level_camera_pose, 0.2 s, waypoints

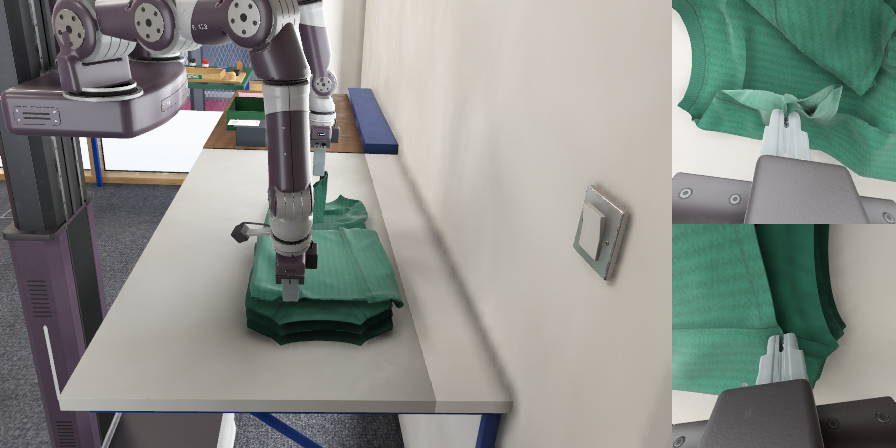R -58 551 900, -1 96 29, 4 29 -96, 2. L -22 477 1380, -1 100 0, 5 0 -100, 2. Base. Camera 632, 2 41 91, 100 -5 0
R486638475499596529504529404002 L494619595499600500505500400002 B500500500

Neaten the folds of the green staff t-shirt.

R486638475499596529504529404003 L500625595500600500505500400003
